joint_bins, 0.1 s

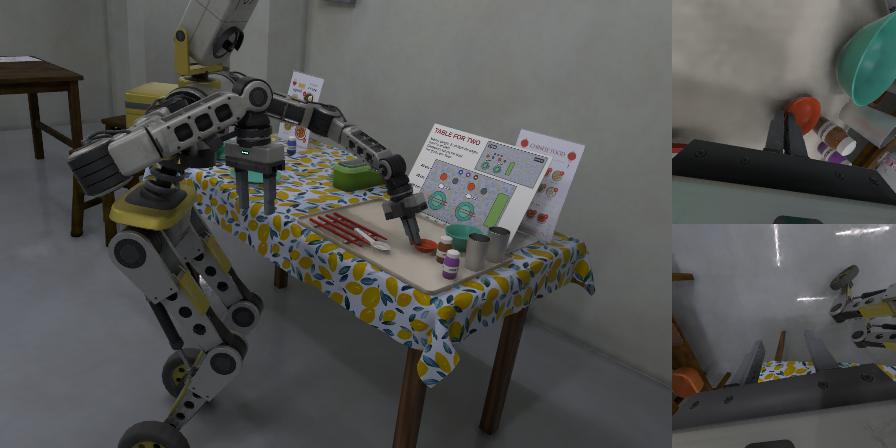R joints 118 99 -90 130 -80 112 -26, 270 -400 247, 8 -5 -100, -84 53 -9, 56. L joints 77 13 -94 58 -108 51 111, 629 29 28, 41 -24 -88, 76 -44 47, 4. Torso joints 339. Base. Camera 467 -1417 646, -4 92 -38, 99 8 9

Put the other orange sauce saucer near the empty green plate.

128 128 128 128 128 128 128 131 128 128 128 128 128 128 128 0 128 128 128 128
